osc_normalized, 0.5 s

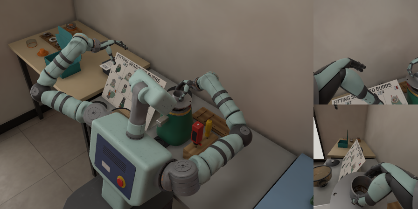R 478 139 272, -48 32 -82, 56 83 -1, 53, tips 13 6 105, 18 71 105, 3 72 105. L 332 398 441, 42 -45 -79, -91 -21 -37, 81, tips 13 10 103, 18 -89 104, 3 -89 105. Base. Camera -394 -603 1193, 53 54 -66, 72 -69 1

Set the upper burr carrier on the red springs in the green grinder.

[-0.018, 0.006, -0.064, -0.036, -0.084, 0.014, 0.06, 0.000, 0.000, 0.000, 0.000, 0.000, 0.000, 0.000, 0.000, 0.000, 0.000, 0.000, 0.000, 0.000, 0.000, 0.000, -1.00, 0.000, 0.000, 0.000, 0.000, 0.000, 0.000, 0.000, 0.000, 0.000, 0.000, 0.000, 0.000]
